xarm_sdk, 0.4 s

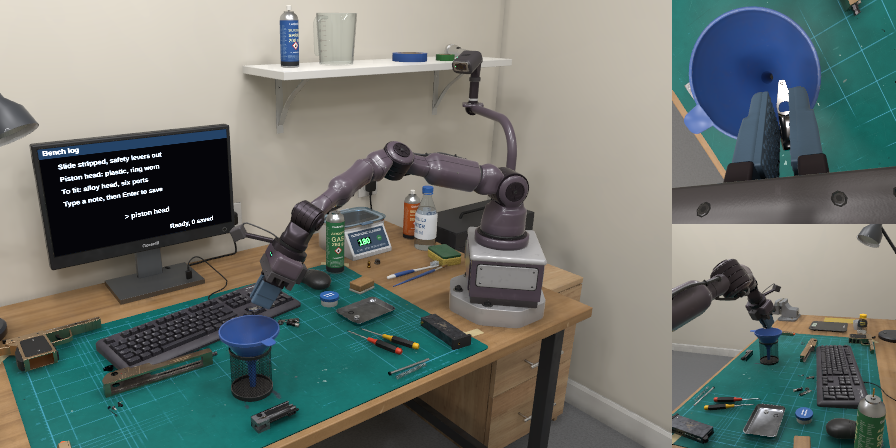R 482 429 184, 46 21 -86, 41 -91 0, 11. Camera 164 1433 700, 16 -93 -33, -98 -17 0
arm.set_servo_cartesian([482.2, 429.1, 184.2, 179.9, -30.3, 24.6])
arm.set_gripper_position(101)

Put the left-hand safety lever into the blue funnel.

arm.set_servo_cartesian([490.3, 459.7, 172.9, 179.9, -30.3, 28.0])
arm.set_gripper_position(0)
